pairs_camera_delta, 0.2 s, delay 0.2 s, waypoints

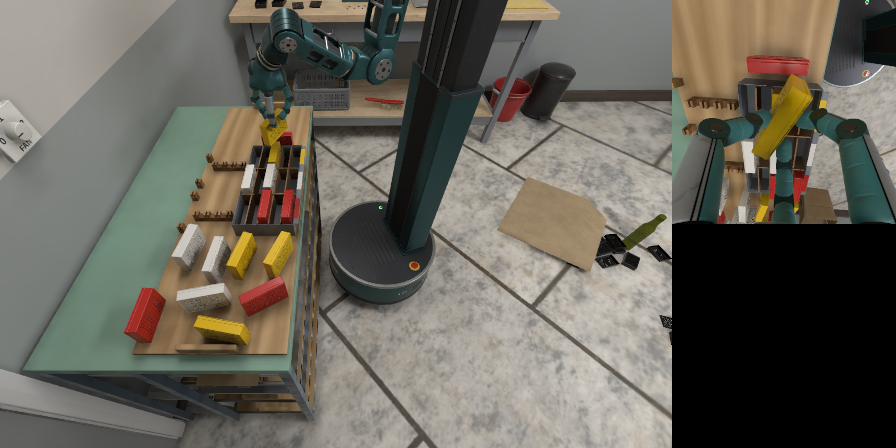R -173 -298 862, -1 61 79, 90 36 -26, 30, tips 0 -24 153, 19 11 152, -20 11 152. Base. Camera 1505, -1 -62 -78

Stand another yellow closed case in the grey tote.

position x=+51 y=+37 z=-3 rotation rx=-0.3 ry=-13.9 rz=-17.4 grip=-14 thumb thumb_x=+0 thumb_y=+8 thumb_z=-3 index index_x=-5 index_y=-3 index_z=-1 middle middle_x=+5 middle_y=-3 middle_z=-2 | base forward=+0 left=+0 turn_left=-0.1
